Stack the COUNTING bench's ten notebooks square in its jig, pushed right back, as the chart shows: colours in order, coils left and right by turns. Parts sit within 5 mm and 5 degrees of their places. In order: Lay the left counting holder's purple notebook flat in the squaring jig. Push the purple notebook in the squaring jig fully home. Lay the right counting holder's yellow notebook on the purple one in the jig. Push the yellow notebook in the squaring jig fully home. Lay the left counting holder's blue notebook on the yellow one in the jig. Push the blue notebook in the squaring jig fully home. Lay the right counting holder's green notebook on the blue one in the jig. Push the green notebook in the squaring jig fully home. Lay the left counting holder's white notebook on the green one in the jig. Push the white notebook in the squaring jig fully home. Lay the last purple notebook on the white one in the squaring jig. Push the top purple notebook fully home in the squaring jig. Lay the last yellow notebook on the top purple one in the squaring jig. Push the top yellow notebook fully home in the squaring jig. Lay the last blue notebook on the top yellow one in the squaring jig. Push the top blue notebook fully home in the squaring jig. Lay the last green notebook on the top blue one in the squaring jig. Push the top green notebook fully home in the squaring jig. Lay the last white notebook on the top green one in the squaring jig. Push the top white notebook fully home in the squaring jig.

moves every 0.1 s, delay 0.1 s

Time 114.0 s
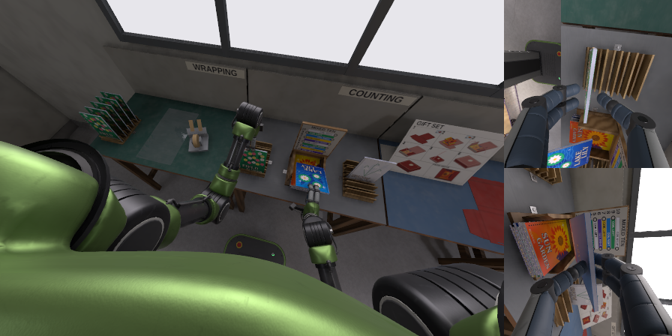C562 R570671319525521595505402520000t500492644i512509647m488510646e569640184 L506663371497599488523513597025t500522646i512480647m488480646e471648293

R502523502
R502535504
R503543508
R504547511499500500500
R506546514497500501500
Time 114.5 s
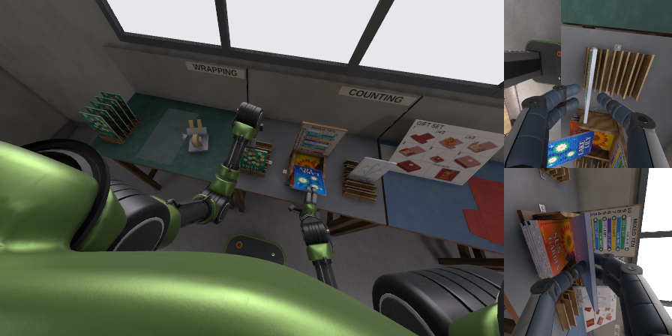C562 R571682321524521595505402520000t500492644i512509647m488510646e567641186 L506663371497599488523512597025t500522646i512480647m488480646e471648293

R506543515496500501500
R506539515496500501500
R506534514496500501500
R505526511
R504518508497500500500
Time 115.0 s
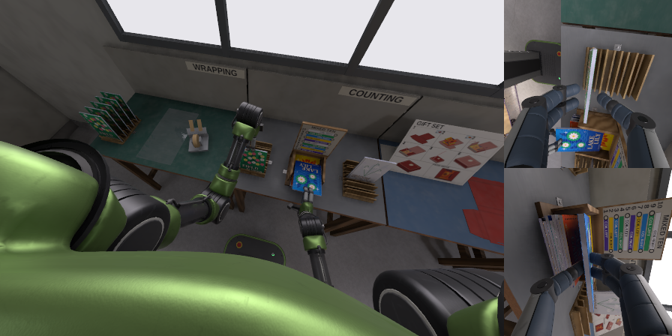C562 R574698327524525594507403524000t500491645i512508646m488508645e563645194 L506663371497599488523512597025t500522646i512480647m488480646e471648293

Rt500528484m500477487
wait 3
R499500499499500500500
hold
R500502501t500515493i500487494m500488495 L499504499t500494500i500505500m500505500
R501507503t500501500i500499500m500499500 L498513499500500499500
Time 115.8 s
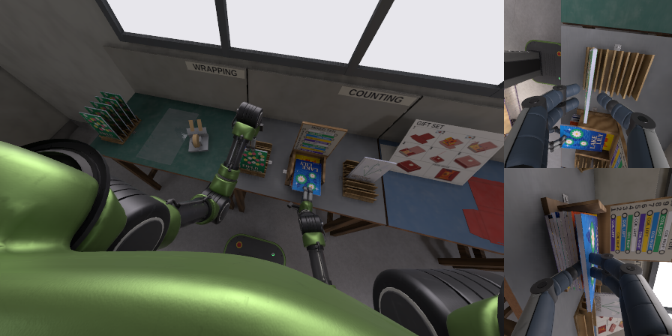C562 R574702328524527593506404527001t500490645i512508646m488508645e562647198 L506663371497599488523513597025t500522646i512480647m488480646e471648293

R502510504t500499500i500501500m500501500 L497521499t500494500i500505500
R501511504t500498500i500503500m500503500 L497523499t500494500i500505500m500505500
R500509501t500498499i500504500m500504500 L498520499t500494500i500505500m500505500
R499505498t500493499i500509500m500509500 L499515498t500494500i500505500m500505500
R495503490500501501500t500492499m500508501 L499510498t500494500i500505500m500505500
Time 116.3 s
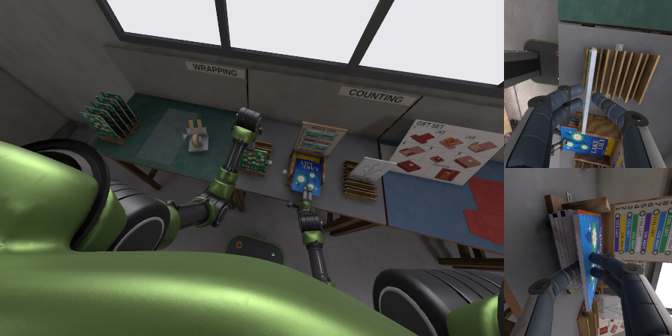C562 R575705330524528593506404527007t500486646i512511646m488510645e562648200 L506670371498599488523513597009t500513646i512487647m488486647e469649291

R489500482 L499506498t500494500i500505500m500505500
R484496479t500498500i500503500 L499504498t500494497i500504498m500504498
R482490482500500500500 L499503499t500482490i500513494m500513494
R485487492m500501500 Lt500472481i500522488m500522488
R492487504 L500501499t500470480i500524487m500524487
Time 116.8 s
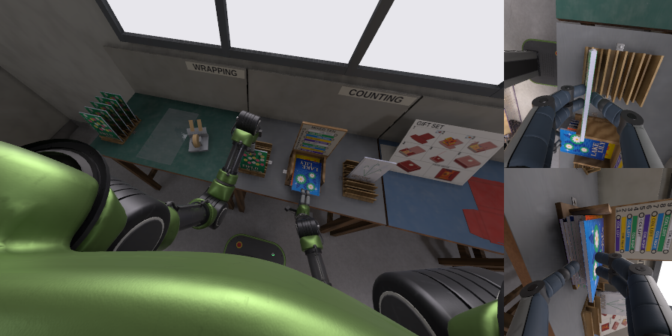C562 R571705325524528593507404527022t500479645i512518646m488518646e565646196 L506673371498599488523512597002t500509646i512490647m488489646e468650290

R500491516 L500495499i500525487m500524487
R504494525 L499487499
R506497526 L499474499
R505498521 L499461499
R504499514 L499455499
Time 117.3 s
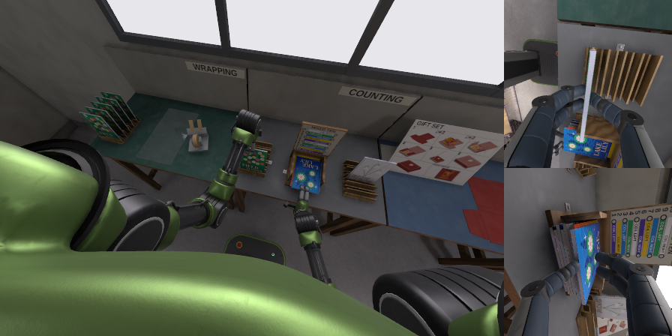C562 R570702330524528593507404527022t500479645i512519646m488519646e565648199 L506670371498599488523513597000t500507645i512490646m488490646e469649290

Rt500501500 L499458499
L499468499
hold
Lt500473482
hold
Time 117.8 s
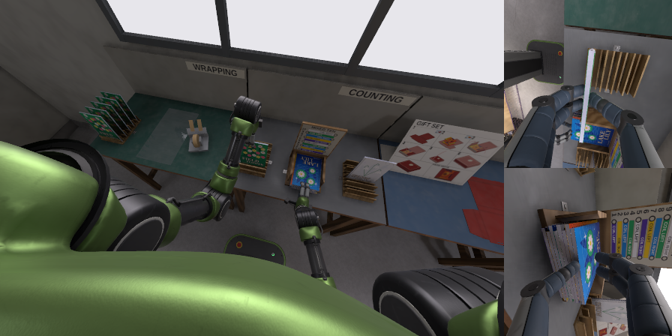C562 R571702333524528593507404527022t500480645i512519646m488519646e564649203 L506656371498599488523512597000t500507644i512490646m488490646e472647296

L500498499
hold
hold
R499497498t500496501i500504500m500504500 L500495498497499496500
R498494495501499499500t500495501 L501490498493498492500
R495486492502495498500 L501483496486495485500
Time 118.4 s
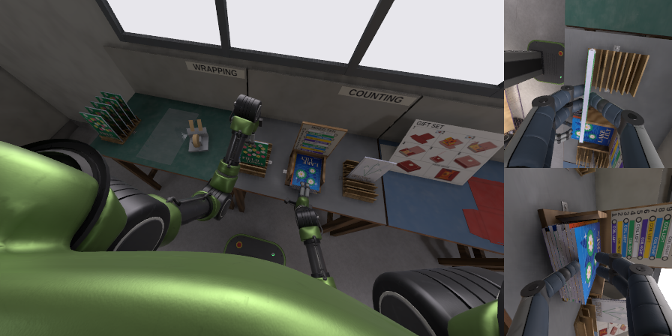C562 R571702333524529593507404528023t500479645i512519646m488519646e564649202 L506655371498599487523513597000t500507644i512490646m488490646e472647297

R493476491502489497500 L503478494478494479500
R491461498504480495500t500500499i500501500 L504475493470492473500
R491449509505471493500 L505475493464491468500
R493440521508464490500 L505479495461490467500
R495436528510459489500 L506483497459490467500
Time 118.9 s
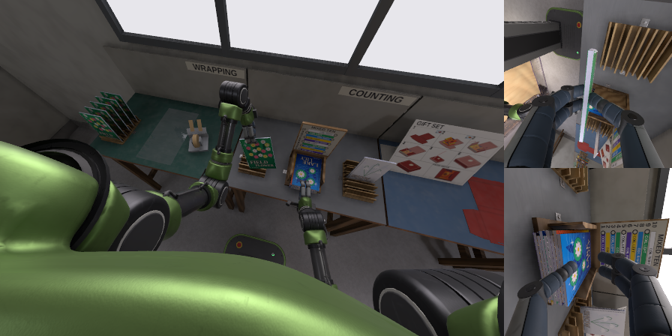C562 R568692332509525596499403525030t500476645i512523646m488522646e561647197 L508648368527588461521534591000t500507644i512490646m488490646e469643306

R501435526515456489500 L508487499457491469500
R506436518519454489500 L510489500456492471500t500473484i500526486m500525487
R511437501524454491500 L513493501454493472500
R513438485529454492500 L516498501453494473500
R508443473532458494500 L519505499454495476500
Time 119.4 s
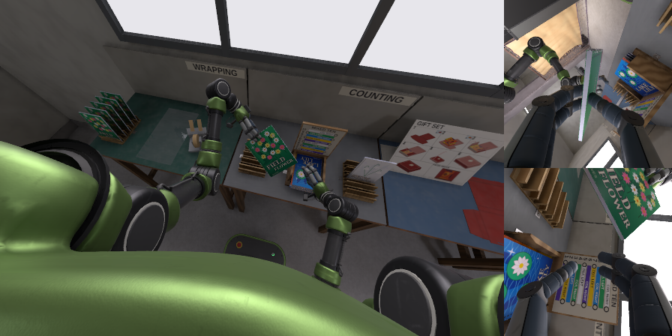C562 R568668340457510590478402500030t500476645i512523646m488523646e552651212 L513642367560536429533569564000t500507644i512490646m488489647e463639314

R501449468532463495500 L522512497457497479500
R494460473527472497500 L520515496465497484500t500474484m500526485
R491471480521480499500 L517515495475498489500
R492483489513487500500 L511511496485498493500
R494491494
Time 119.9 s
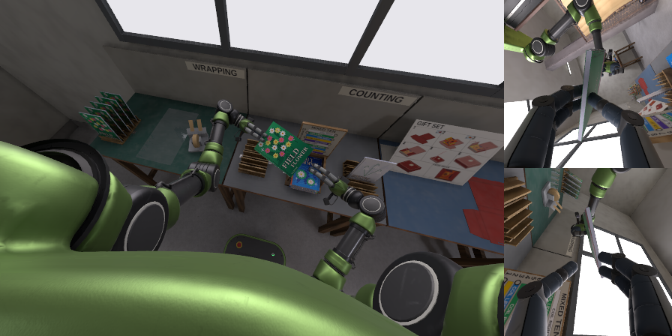C562 R567649330421485560482412455030t500476645i512523646m488523646e553653223 L520645366566479428552582524000t500507644i512490647m488489647e462637316

hold
L500500498499500500500
hold
hold
Lt500475485i500527485m500527485
hold
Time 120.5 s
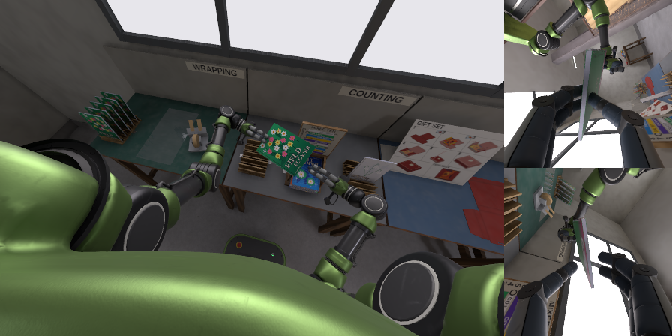C562 R566646329418482554485415449030t500476645i512523646m488523646e554654225 L522646366566473430554582519000t500507644i512490647m488489647e463637316

R500500499 L500499499500500499500
R501500499
hold
hold
R500500499
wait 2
R491496504500501498500t500504500i500495500m500496500
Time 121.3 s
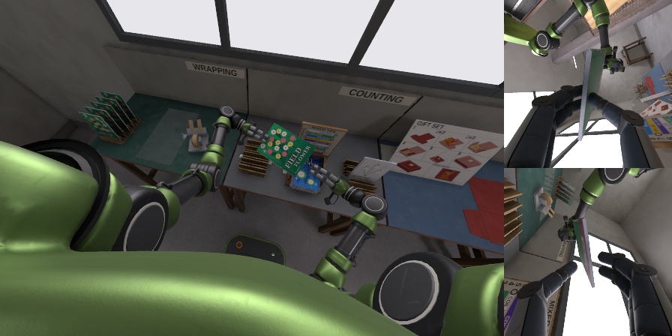C562 R566647329418482554485415449030t500476645i512523646m488523646e554654225 L522646366566472430554582519000t500507644i512490647m488489647e463637316

R483493510500501496500
R476492515500501495500m500496500
R476494516500501496500t500504500i500495500m500495500
R479496514t500504500i500495500 L499499499t500476486m500527484
R484497511t500504500i500495500m500496500
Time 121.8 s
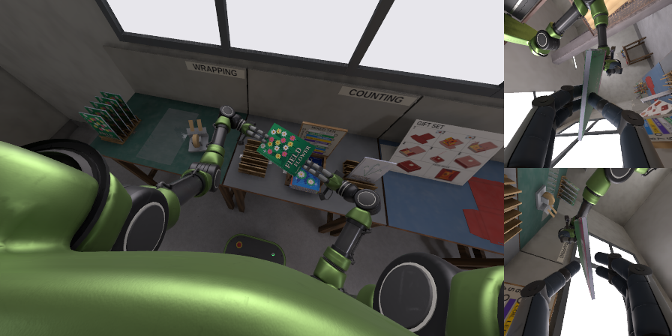C562 R560645334418486555481416450019t500481645i512517646m488517646e555654224 L522646366566472430554582519000t500507644i512490647m488489647e463637316

R489498507t500504500i500495500m500495500
R494499504t500504500i500495500
Rt500504500i500495500m500495500
Rt500504500i500495500m500495500
Rt500504500i500495500m500495500
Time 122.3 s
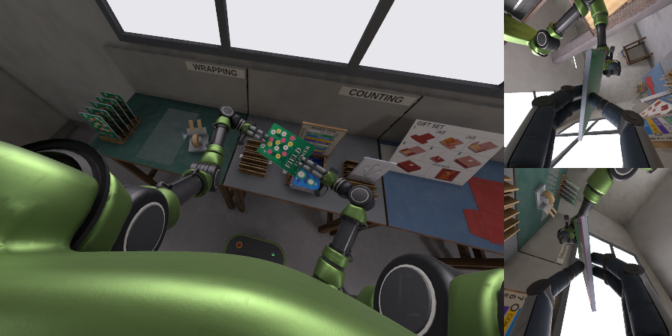C562 R556645337418486555481416450007t500487645i512510647m488511647e556654223 L521646366566472430554582519000t500507644i512490647m488489646e463637316

Rt500499500i500499500m500495500
Rt500504498i500495498m500496498
Rt500517492i500486493m500488494
R499499499t500528484i500479488m500481489 Lt500482491i500521489m500521489
Rt500530482i500477487m500478488 L500499499500500500500t500494497i500508497m500508497
Rt500528483i500476487 Lt500501500i500499500m500499500
Lt500502500i500498500m500498500
Lt500503500i500497500m500497500
Lt500503500i500496500m500496500
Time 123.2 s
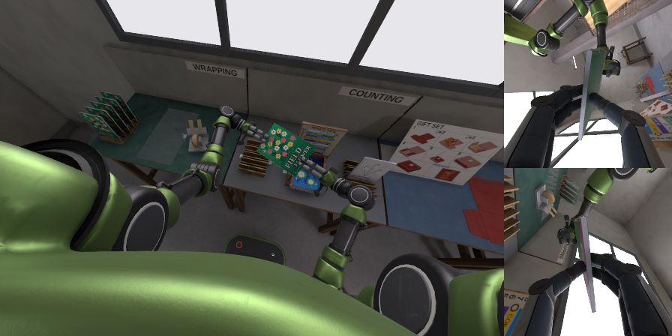C562 R556645337418486555481416450000t500490644i512507646m488508646e556654223 L521646366566473430554582519004t500509644i512488647m488487647e463637317

Lt500514501i500489500m500489500
Lt500526500i500482500m500481500
Lt500536499i500476500m500476500
Rt500527484m500477487 Lt500524500i500478500m500479500
Lt500511500m500487499
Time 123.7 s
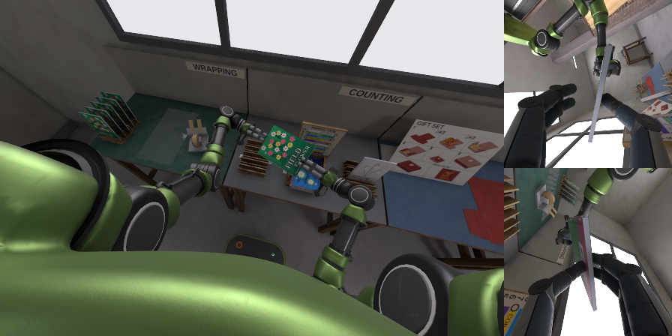C562 R556645337418486555480416450000t500491643i512508646m488508646e556654223 L522646366566472430554582519046t500534645i512471647m488470647e463637317

Li500493499
hold
L498499499t500499500
L497499501
R503500498499502500500 L494499504
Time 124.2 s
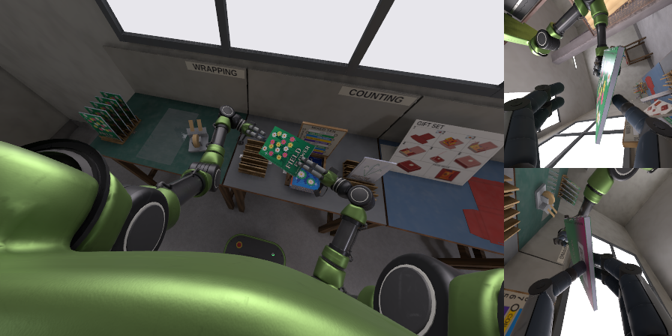C562 R556645337418486555480416450000t500491643i512508646m488508646e556654223 L521646366566472430554582519070t500545645i512457646m488457646e463637317

R505502496496504499500 L490498508501500500500
R505505496490510500500 L486493514505498502500
R503510496484517501500 L483487519510494505500
R498516494478528504500t500525485i500475486m500476486 L481480518517485507500
R495521490475536507500 L480477511522476509500
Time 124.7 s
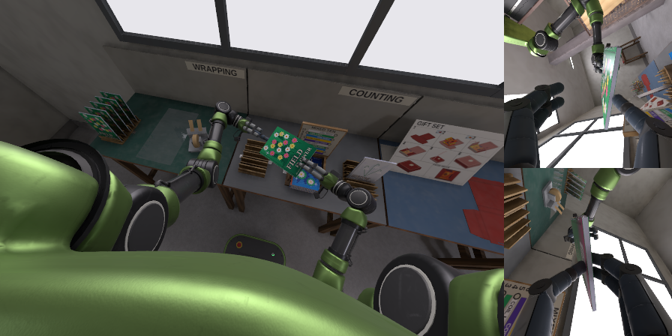C562 R557647336425493565475411462000t500491643i512508646m488508646e554653220 L517645371569478431551582525070t500544645i512457646m488457646e461635319

R497524480476543511500 L477482499525468507500
R504526471479547514500 L476489489524464505500
R514529466483549515500 L479496485519468502500
R522531465487549515500 L484499486513476500500
R527533468490547514500 L491501491507485499500
